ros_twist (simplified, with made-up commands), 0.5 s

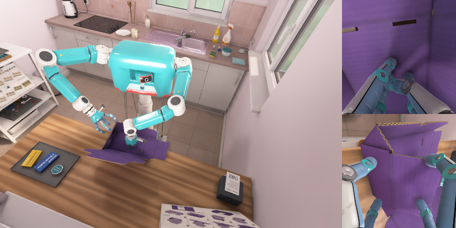R 396 -148 978, 10 69 -71, 77 40 49, 87, tips 0 -50 123, 56 0 123, 0 50 123, -50 0 123. L 456 14 885, -6 -1 -100, 83 55 -5, 0, tips 0 -20 111, 15 0 130, 0 -22 130, -22 0 132. Base. Camera 1042 236 1840, -69 0 -72, -10 99 10

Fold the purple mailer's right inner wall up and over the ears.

right_twist: {linear: {x: -0.006, y: -0.028, z: 0.001}, angular: {x: 0.00, y: 0.00, z: 0.03}}
right_gripper: {position: 0.088}
right_thumb: {thumb_x: 0.000, thumb_y: 0.000, thumb_z: 0.000}
right_index: {index_x: -0.010, index_y: 0.000, index_z: -0.003}
right_middle: {middle_x: 0.000, middle_y: 0.000, middle_z: 0.000}
right_ring: {ring_x: 0.000, ring_y: 0.000, ring_z: 0.000}
left_twist: {linear: {x: 0.000, y: 0.000, z: 0.000}, angular: {x: 0.00, y: 0.00, z: 0.00}}
left_gripper: {position: 0.000}
left_thumb: {thumb_x: 0.000, thumb_y: 0.002, thumb_z: 0.000}
left_index: {index_x: 0.003, index_y: 0.000, index_z: 0.000}
left_middle: {middle_x: 0.000, middle_y: 0.005, middle_z: -0.002}
left_ring: {ring_x: 0.003, ring_y: 0.000, ring_z: -0.002}
cmd_vel: {linear: {x: 0.000, y: 0.000}, angular: {z: 0.000}}
